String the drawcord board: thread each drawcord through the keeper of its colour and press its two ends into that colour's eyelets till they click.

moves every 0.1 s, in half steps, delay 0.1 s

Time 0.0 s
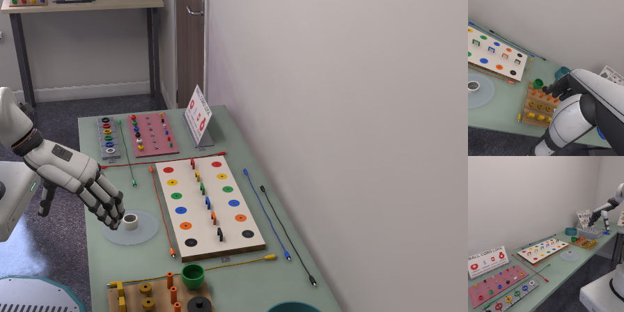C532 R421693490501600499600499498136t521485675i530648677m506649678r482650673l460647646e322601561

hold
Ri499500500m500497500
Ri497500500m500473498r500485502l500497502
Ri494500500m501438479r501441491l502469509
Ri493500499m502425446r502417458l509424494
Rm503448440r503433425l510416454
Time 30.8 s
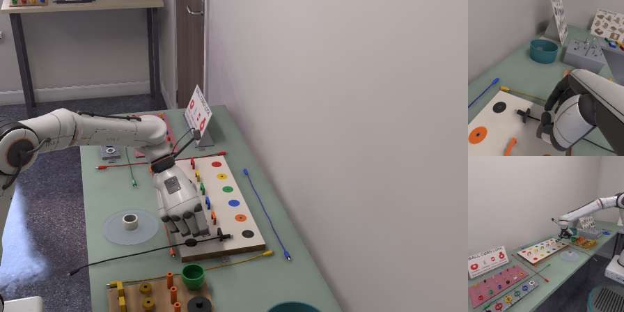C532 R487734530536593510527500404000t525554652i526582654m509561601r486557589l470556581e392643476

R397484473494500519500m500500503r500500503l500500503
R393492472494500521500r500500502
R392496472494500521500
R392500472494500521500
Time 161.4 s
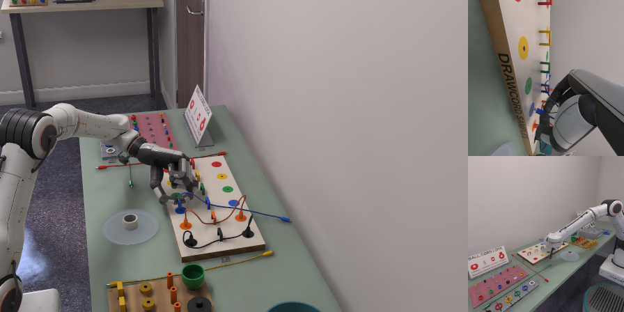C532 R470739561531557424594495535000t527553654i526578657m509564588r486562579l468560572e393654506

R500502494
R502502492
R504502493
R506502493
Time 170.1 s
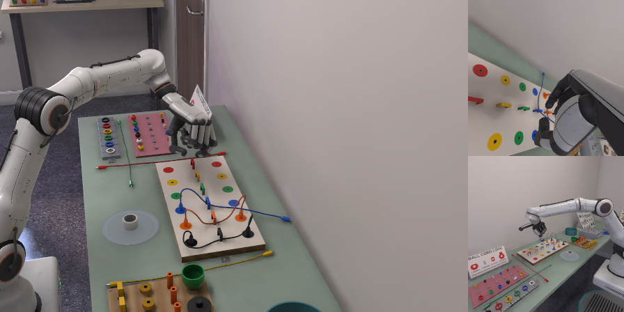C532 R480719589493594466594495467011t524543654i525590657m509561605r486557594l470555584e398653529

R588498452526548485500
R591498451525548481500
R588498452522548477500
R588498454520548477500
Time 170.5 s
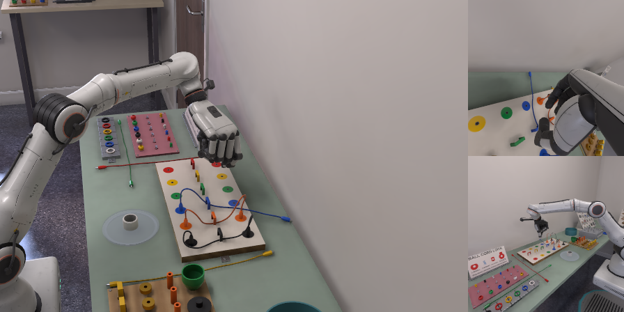C532 R500719580496599488574495433011t524543654i525590657m509561605r486557594l470555584e409657528

R586498453518548476500
R586500453515548473500
R585502457513546473500
R582508458510544474500
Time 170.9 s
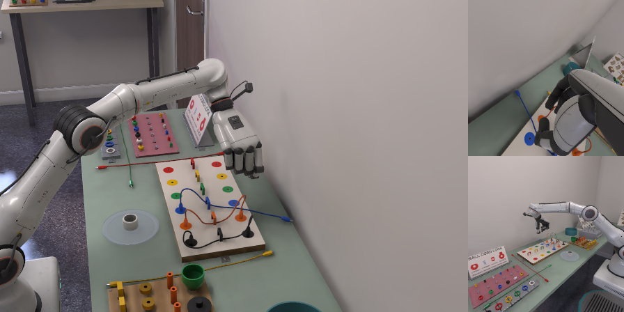C532 R518719572510600499547495412011t524543654i525590657m509561605r486557594l470555584e417664528

R565528466509536478500
R548552475507528483500
R528578484505516489500
R511596493506506495500
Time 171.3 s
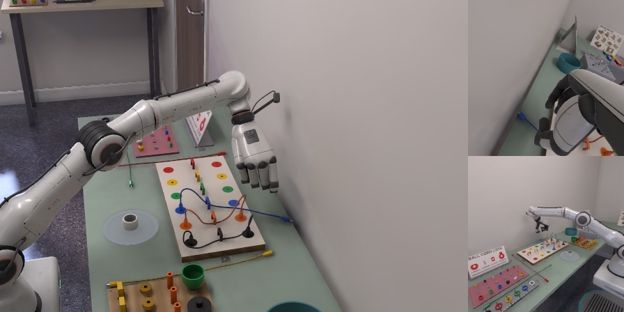C532 R535728564526596502518497402011t524543654i525590657m509561605r486557594l470555584e427676530

R501582498507500498500
R496562499506500500500
R496532499
R496510499
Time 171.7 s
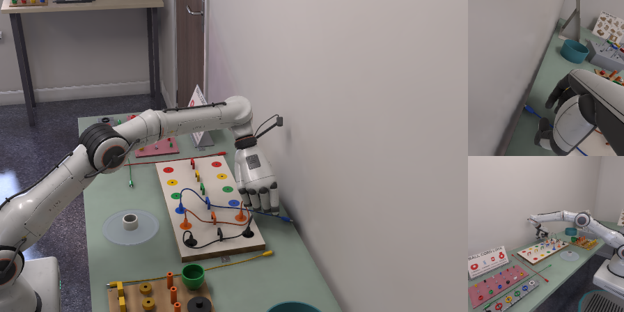C532 R536744564527596505516501401011t524543654i525590657m509561605r486557594l470555584e428676529

hold
hold
hold
R507504498502502494500l500500501
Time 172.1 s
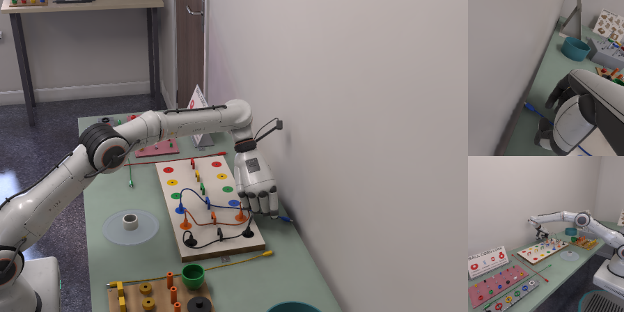C532 R536745564527596505516501401011t524543654i525590657m509561605r486557594l470555584e428675529

R520508496501506490500
R531514493501510484500
R536518492502510480500
R530520492503508484500
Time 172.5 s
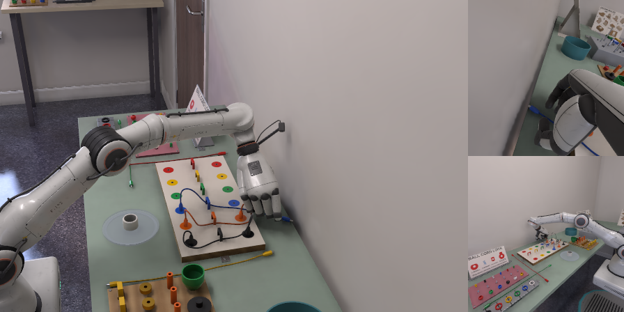C532 R542748563535594504511500401011t524543654i525590657m509561605r486557594l470555585e430679530

R519518493501506490500
R508514496
R501510496501500496500
R499504497l500500499
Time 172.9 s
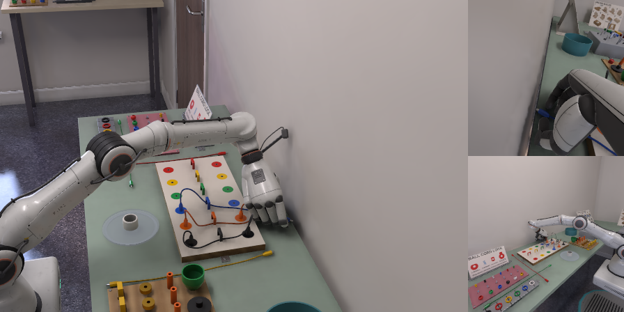C532 R546752563541591503507500400011t524543654i525590657m509561605r486557594l470555585e431681531

hold
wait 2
R499502497l501500500
R499504497
hold
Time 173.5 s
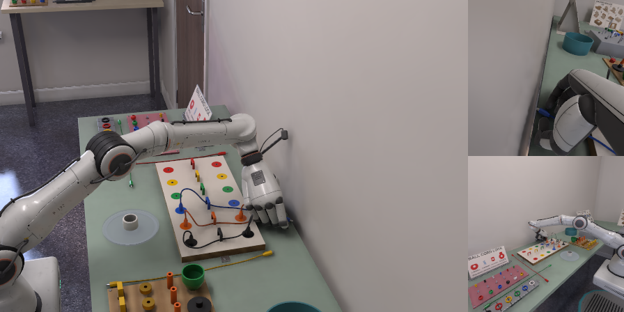C532 R546752562541591504508500400011t524543654i525590657m509561605r486557594l471555584e431681531

hold
Rt500505500i501495500l499500500
hold
Ri500494499
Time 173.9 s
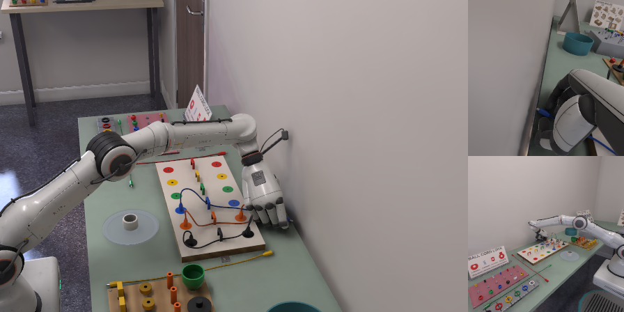C532 R546752562540591504508500400007t524546654i525588657m509561605r486557594l470555584e431682531

Rt500502500i500494499
Rt500502500i500495500
Rt500502500i500495500
Rt500503500i501495500
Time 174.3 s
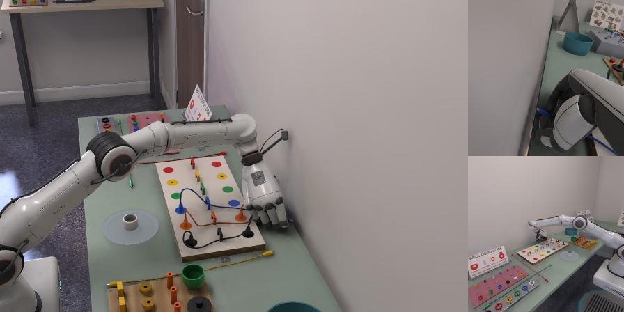C532 R546752562541591503508500400001t524549654i526582657m509561605r486557594l470555584e431682531

Rt500504500i500498500
Rt501505498i501495497m500500499r500501499l500500499
Rt502511495i502489494m500500496r500500496l500501497
Rt502515492i503484491m500500495r500500496l501501496
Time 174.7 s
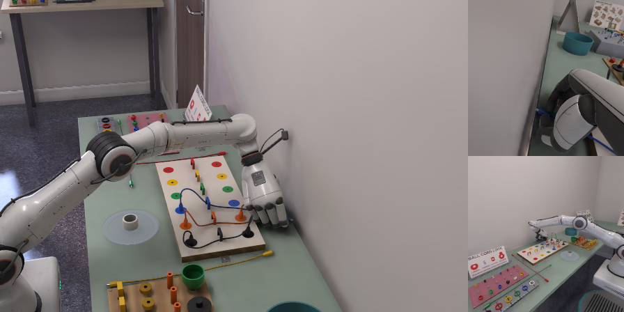C532 R546752562541591503508500400000t524551655i526580657m509561604r486557593l470555583e431682531

Rt502514493i503485492m500500495r500500496l501501496
R498496499m500500495r500500496l501501497
R498486499m500500496r500500496l500501497
R496476501500498500500m500500496r499501496l500501497
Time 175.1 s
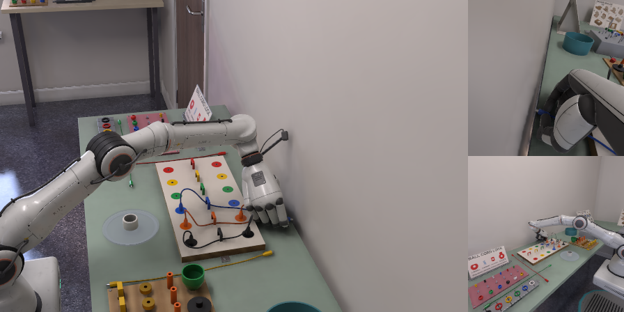C532 R546752562541591504508501400000t524552654i527578657m509562597r487557587l471557578e431681530

R492466504499492502500t502510496i501489494m500500496r499501496l500501497
R486466510500480508500t502508497i501491496m500500496r500501496l500501497
R476472522497464516500t502509496i502489495m500500496r500501496l500501497
R472478531493454521500t502511495i502488493m500501497
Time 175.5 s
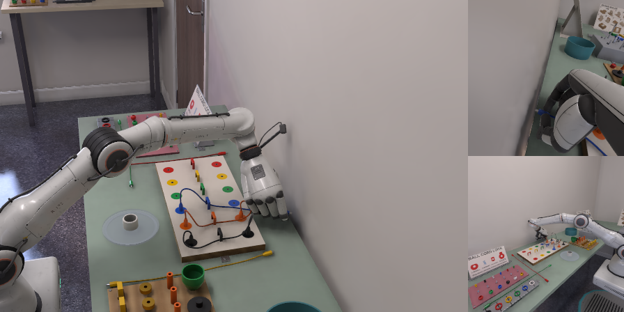C532 R543746565536593507519500402000t524552654i527579657m509562592r486558582l470559574e427674528

R466480535491448522500t502513494i502486492m500502498r499502498
R466482535489444522500t502515493i502485491l500500499
R466480535485444521500m500501499r499502499
R468482536483446520500r500502499
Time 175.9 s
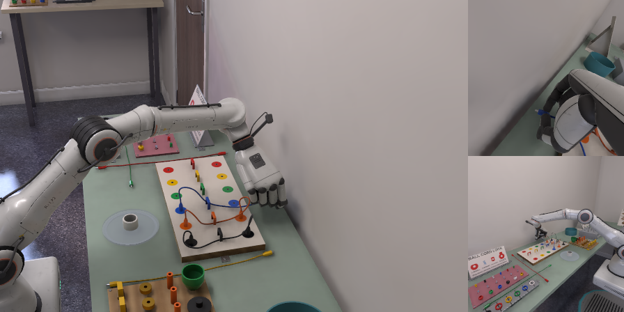C532 R535743573516598510557499418000t524553654i526578657m509564589r486559580l469559572e422667527

R467482540481444519500
R465482537480444517500
R465482533479446514500
R466484527476448511500
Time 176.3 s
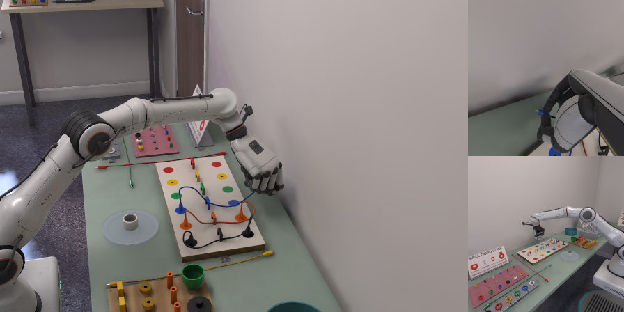C532 R527739581500600496586498449000t523553654i526578657m509564589r486561579l469559572e418664527

R466490521472452510500
R467492513466454508500
R467492504463456505500
R468496496461458503500
